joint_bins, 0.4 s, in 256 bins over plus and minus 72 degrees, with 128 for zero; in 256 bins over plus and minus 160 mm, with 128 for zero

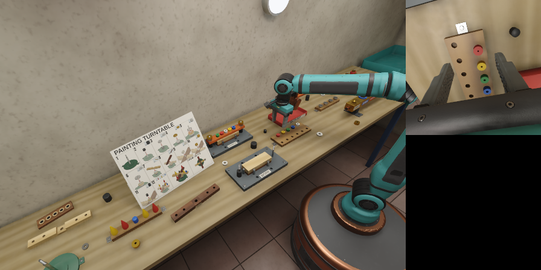R joints -81 -9 107 1 82 119, 136 502 128, -1 0 -100, 61 79 -1, 60. Base. Camera -840 478 840, 69 34 -64, 36 -93 -11

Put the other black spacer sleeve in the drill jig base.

147 127 128 128 128 108 140 128 128 128
